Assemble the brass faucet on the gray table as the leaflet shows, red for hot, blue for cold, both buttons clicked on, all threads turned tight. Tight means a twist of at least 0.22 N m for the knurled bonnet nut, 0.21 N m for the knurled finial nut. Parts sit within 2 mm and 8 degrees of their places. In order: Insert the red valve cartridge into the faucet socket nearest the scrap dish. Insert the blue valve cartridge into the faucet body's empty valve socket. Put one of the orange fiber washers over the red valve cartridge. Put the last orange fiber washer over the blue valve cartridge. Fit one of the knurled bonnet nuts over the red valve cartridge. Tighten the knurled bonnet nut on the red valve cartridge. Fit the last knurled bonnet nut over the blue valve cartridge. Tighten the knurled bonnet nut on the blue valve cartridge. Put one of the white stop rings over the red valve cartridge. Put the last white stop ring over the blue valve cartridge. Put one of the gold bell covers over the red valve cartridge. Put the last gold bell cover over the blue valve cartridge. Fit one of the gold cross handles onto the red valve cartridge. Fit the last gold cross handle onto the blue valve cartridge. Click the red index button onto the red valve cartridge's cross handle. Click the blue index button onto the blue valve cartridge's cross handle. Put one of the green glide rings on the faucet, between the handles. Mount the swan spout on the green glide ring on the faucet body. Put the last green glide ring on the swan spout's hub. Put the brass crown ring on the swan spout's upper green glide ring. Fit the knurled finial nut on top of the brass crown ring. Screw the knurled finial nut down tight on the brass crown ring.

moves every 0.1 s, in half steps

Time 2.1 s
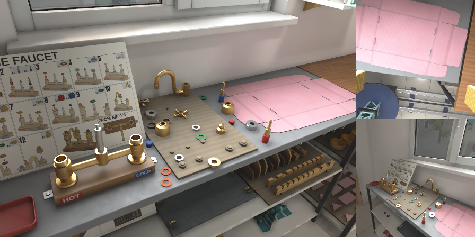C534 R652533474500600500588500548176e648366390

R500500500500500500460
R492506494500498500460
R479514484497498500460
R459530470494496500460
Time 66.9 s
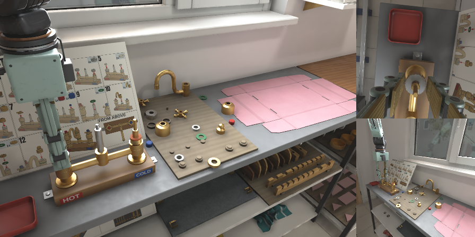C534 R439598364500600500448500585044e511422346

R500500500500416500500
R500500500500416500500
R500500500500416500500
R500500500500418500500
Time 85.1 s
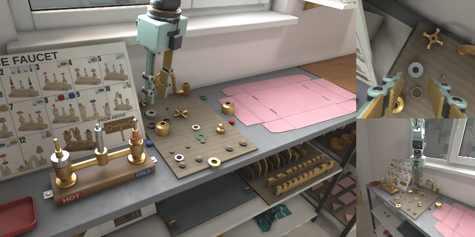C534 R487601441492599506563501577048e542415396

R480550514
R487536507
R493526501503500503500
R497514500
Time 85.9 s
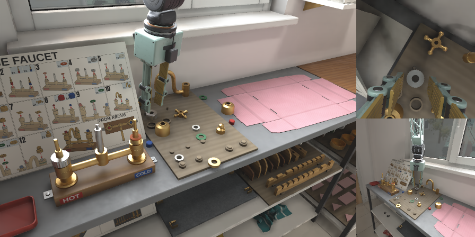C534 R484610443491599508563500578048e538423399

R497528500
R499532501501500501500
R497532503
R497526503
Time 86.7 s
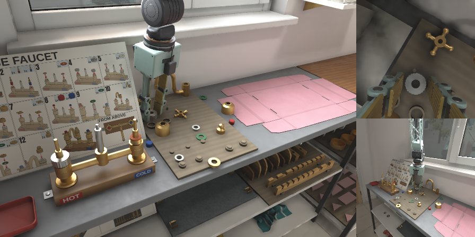C534 R484618443490599508563500578048e534430402

R500500500500500500481
hold
hold
hold
hold
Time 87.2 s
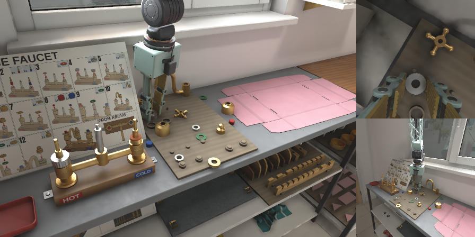C534 R484619443490599508563500578037e534430402

hold
hold
R500500500500500500490
hold
hold
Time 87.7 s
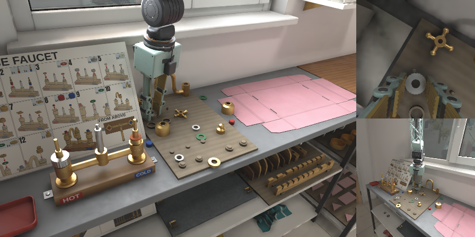C534 R484619443490599508563500578037e534430402

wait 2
R500486500
R500472497
R509462486500498500500
R519464470500496500500
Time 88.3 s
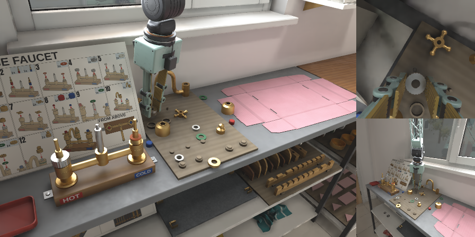C534 R484614442490599508562500578037e536426400

R531456449500488500500
R541446431499480499500
R544440420497472497500
R540440415496468496500
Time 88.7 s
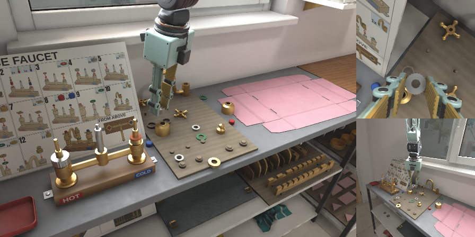C534 R492603429488599508552499586037e541412392

R533440411494464494500
R527440408496462496500
R519438408496462496500
R509436407497462497500
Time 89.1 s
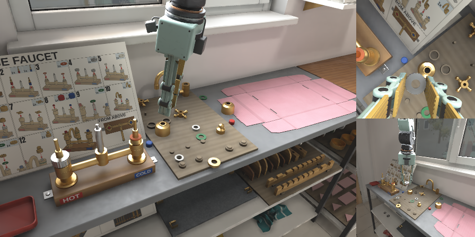C534 R498590410487599505527498596037e546398380

R492436409494462497500
R475438412496464499500
R454444422496466499500
R437454436496468499500
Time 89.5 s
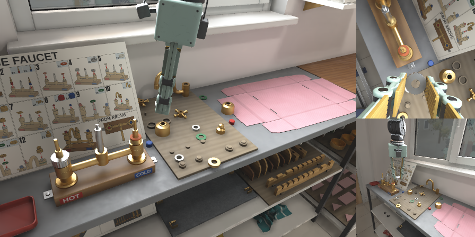C534 R494578392487599502502498600037e549388365

R427470457496476499500
R428488476496486501500
R448504487
R469518494499498504500
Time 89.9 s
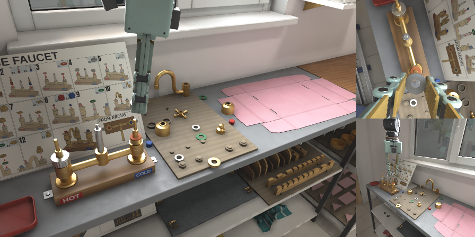C534 R481574386489599499490500599037e545389360

R486524500
R494524503
R500516500
hold
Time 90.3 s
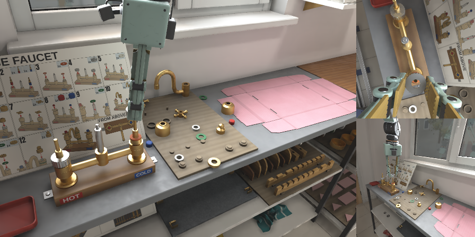C534 R479579386487599499490500599037e542392361

hold
hold
R500512503
R500526503
